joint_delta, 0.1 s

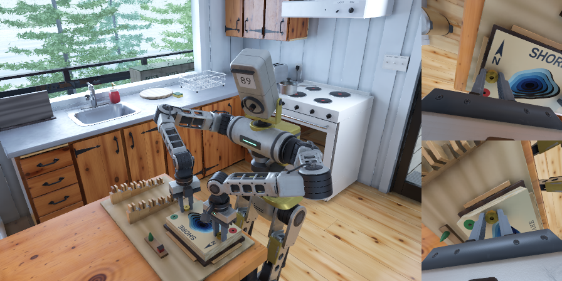R joints 110 20 -113 101 -74 72 -1, 415 -45 74, 0 0 -100, -97 25 0, 26. L joints 109 41 -112 109 -79 77 70, 416 159 76, 0 0 -100, 10 -100 0, 25. Torso joints 443. Base. Camera 927 770 802, -56 -71 -42, -77 63 -3

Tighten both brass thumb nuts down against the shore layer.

R525489470499524476761474 L486506519504490513234475 B500500500
